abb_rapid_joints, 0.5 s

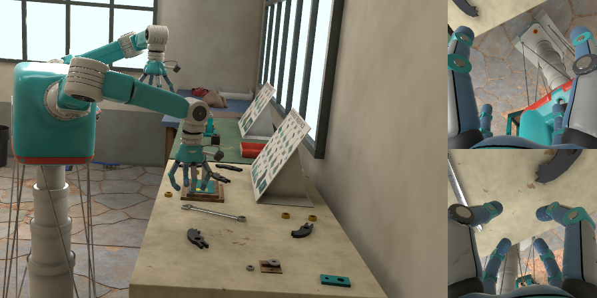R joints 85 114 -97 109 -76 73 15, 323 -562 115, 1 0 -100, -99 10 -1, 55, tips 0 -38 122, 30 0 121, 0 30 121, -30 0 121. L joints 116 22 -67 84 -66 98 0, 350 -55 295, 0 0 -100, 0 -100 0, 126, tips 0 73 123, 73 0 123, 0 -73 123, -73 0 123. Torso joints 430. Base. Camera -127 -1811 549, 39 89 -23, 92 -38 8
T_ROB_R: MoveAbsJ [84.8,113.8,-96.9,109.1,-76.2,73.1,14.6], vmax, fine, tool0;
T_ROB_R: g_MoveTo 55.0;
T_ROB_R: Set_thumb [0.0,-38.4,122.3];
T_ROB_R: Set_index [29.9,0.0,120.9];
T_ROB_R: Set_middle [0.0,29.9,120.9];
T_ROB_R: Set_ring [-29.9,0.0,120.9];
T_ROB_L: MoveAbsJ [116.1,21.9,-67.1,84.1,-65.8,98.0,0.4], vmax, fine, tool0;
T_ROB_L: g_MoveTo 126.1;
T_ROB_L: Set_thumb [0.0,72.7,123.1];
T_ROB_L: Set_index [72.8,0.0,123.1];
T_ROB_L: Set_middle [0.0,-72.8,123.1];
T_ROB_L: Set_ring [-72.8,0.0,123.1];
Set_torso [429.5];
Set_base [0.0,0.0,0.0];

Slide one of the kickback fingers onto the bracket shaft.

T_ROB_R: MoveAbsJ [78.2,109.6,-101.4,96.8,-73.4,64.3,-20.5], vmax, fine, tool0;
T_ROB_R: g_MoveTo 65.4;
T_ROB_R: Set_thumb [0.0,-39.5,123.3];
T_ROB_R: Set_index [39.9,0.0,122.9];
T_ROB_R: Set_middle [0.0,39.9,122.9];
T_ROB_R: Set_ring [-39.9,0.0,122.9];
